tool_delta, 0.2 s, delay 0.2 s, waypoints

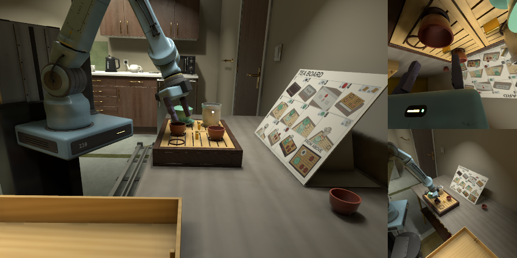R -18 156 710, 39 90 -18, 46 -2 89, 67. Base. Camera 1098, 1 28 96, 100 -3 0

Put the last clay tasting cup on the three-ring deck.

R463484517514516536500 B500500500
